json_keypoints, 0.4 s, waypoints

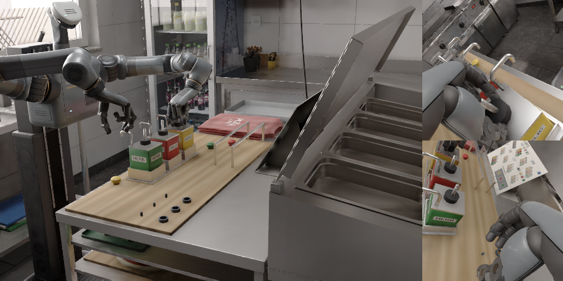R 527 -318 245, 0 0 -100, 59 81 0, 36, tips 17 21 124, 26 73 125, 6 73 125, -13 40 66. L 512 92 155, -2 1 -100, 38 92 0, 19, tips 17 -22 123, 26 -69 125, 6 -45 64, -14 -43 56. Base. Camera 1389 -1451 649, -41 86 -31, 90 43 -2
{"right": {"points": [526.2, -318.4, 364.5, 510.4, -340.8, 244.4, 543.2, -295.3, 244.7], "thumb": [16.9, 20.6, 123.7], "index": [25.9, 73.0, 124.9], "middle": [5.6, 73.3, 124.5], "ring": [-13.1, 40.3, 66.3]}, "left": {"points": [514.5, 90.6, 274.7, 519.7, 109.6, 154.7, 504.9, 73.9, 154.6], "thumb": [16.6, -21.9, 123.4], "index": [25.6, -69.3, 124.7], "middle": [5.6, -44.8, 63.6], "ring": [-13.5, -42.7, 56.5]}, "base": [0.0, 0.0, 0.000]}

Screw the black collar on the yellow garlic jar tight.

{"right": {"points": [525.5, -318.3, 364.8, 509.6, -340.8, 244.7, 542.6, -295.0, 245.0], "thumb": [17.0, 21.2, 123.6], "index": [26.2, 73.2, 124.9], "ring": [-13.4, 39.9, 66.1]}, "left": {"points": [514.6, 91.8, 276.4, 511.6, 114.4, 156.7, 513.9, 72.5, 156.1], "thumb": [16.4, -19.4, 123.4], "index": [25.7, -72.4, 124.9], "middle": [5.6, -44.8, 63.5], "ring": [-13.4, -42.7, 56.4]}}
